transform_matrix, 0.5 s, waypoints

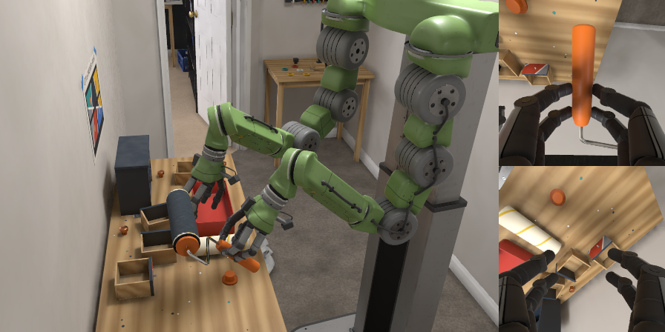R 545 -44 235, 26 -1 -96, 76 62 20, 70, tips 18 -43 147, 18 43 147, -18 42 146, -18 -42 147. L 519 160 240, 61 -5 -79, 9 100 0, 21, tips 18 19 146, 18 -18 146, -18 -18 146, -18 19 146. Base. Camera 763 1011 938, -28 -83 -48, -95 31 1
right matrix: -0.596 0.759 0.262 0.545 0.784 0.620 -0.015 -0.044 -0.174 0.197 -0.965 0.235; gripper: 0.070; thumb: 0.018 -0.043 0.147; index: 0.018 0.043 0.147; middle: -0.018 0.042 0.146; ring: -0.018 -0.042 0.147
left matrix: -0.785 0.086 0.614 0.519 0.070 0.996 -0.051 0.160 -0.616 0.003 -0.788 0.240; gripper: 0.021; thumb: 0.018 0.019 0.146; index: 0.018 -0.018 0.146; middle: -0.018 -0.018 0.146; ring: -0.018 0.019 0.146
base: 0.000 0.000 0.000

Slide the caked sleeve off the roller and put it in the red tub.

right matrix: -0.058 0.902 0.428 0.584 0.996 0.078 -0.031 0.004 -0.061 0.424 -0.903 0.339; middle: -0.018 0.043 0.146; ring: -0.018 -0.043 0.147
left matrix: -0.780 0.087 0.619 0.519 0.070 0.996 -0.051 0.160 -0.622 0.003 -0.783 0.241; gripper: 0.006; thumb: 0.018 -0.005 0.136; index: 0.019 0.015 0.130; middle: -0.017 0.019 0.123; ring: -0.017 -0.018 0.125
